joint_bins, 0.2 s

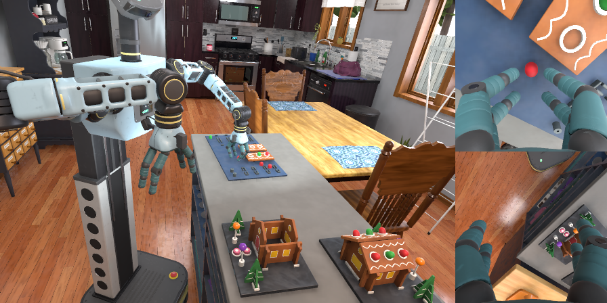R joints -14 102 30 134 -71 93 160, 332 -290 290, 0 0 -100, 36 93 0, 112, tips 19 -66 131, 19 66 131, -19 66 131, -19 -66 131. L joints 34 85 -64 113 -107 65 8, 354 393 34, -1 0 -100, 93 -38 -1, 31, tips 19 24 131, 19 -23 131, -19 -23 131, -19 23 131. Torso joints 779. Base. Camera 611 -831 653, -22 87 -43, 96 28 8

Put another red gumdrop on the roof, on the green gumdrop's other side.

128 128 128 128 128 128 128 255 128 128 128 128 128 128 128 128 128 128 128 128 127 128 128 128 127 127 128 70 128 128 128 128 128 128 128 128 128 128 128 128 128 128 128 128
